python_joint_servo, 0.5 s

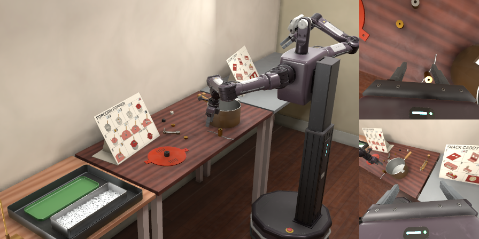R joints 78 124 -50 118 -65 46 -98, 362 -424 1225, 59 46 -67, 53 -84 -11, 110. L joints 76 58 -89 104 -76 -19 -30, 482 276 880, 16 5 -99, 28 -96 0, 66. Torso joints 748. Base. Camera -954 2463 2146, 55 -72 -43, -80 -60 0
right.servo_j([1.367, 2.161, -0.866, 2.068, -1.131, 0.811, -1.705])
right.gripper.move(0.110)
left.servo_j([1.323, 1.012, -1.546, 1.810, -1.334, -0.325, -0.521])
left.gripper.move(0.066)
torso.move(0.748)
base.move(0.000, 0.000, 0.000)

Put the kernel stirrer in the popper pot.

right.servo_j([1.367, 2.160, -0.867, 2.068, -1.130, 0.810, -1.704])
left.servo_j([1.321, 0.948, -1.654, 1.963, -1.308, -0.410, -0.306])
